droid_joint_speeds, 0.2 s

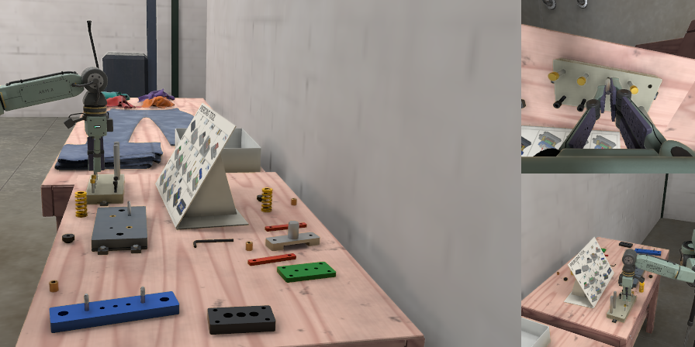R joints -95 103 77 94 -104 -102 0, 582 374 82, 0 0 -100, 3 100 0, 7. Torso joints 601. Base. Camera 345 -1299 497, 40 88 -25, 91 -40 4

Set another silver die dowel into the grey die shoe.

[0.03, 0.29, -0.18, -0.01, -0.31, -0.14, -0.13, 0.96, -0.009, 0.000, 0.000, 0.00]
